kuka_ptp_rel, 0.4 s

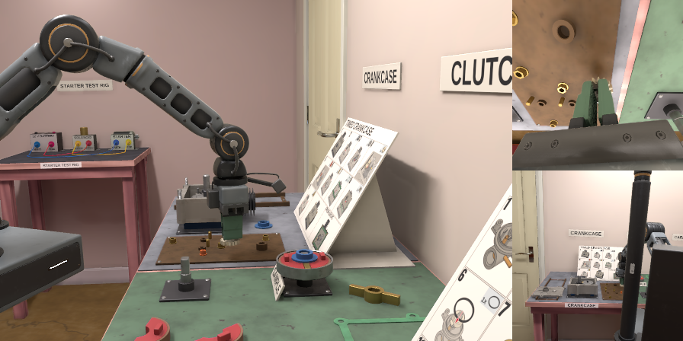R joints -36 41 89 0 50 0, 477 301 53, 1 0 -100, 59 -81 1, 7. Torso joints 507. Base. Camera 886 -582 354, -36 91 -17, 93 37 -2

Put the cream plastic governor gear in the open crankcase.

PTP_REL {A1 -0.45, A2 -7.27, A3 -3.37, A4 0.57, A5 10.68, A6 -1.39}
GRIP(4.6)
